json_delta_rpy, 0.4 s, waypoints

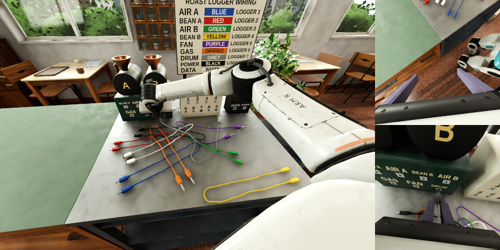R 700 -189 891, 57 -24 -79, -38 -92 0, 16. L 327 392 1021, 16 -20 -97, -77 -64 0, 128. Base. Head -29 40. Camera 144 -41 1302, 67 -37 -64, -49 -87 0

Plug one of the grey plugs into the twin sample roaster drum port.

{"right": {"position": {"x": 11.7, "y": -4.6, "z": 0.6}, "rotation": {"roll": -0.1, "pitch": -0.3, "yaw": 0.0}, "grip": 0.00}}
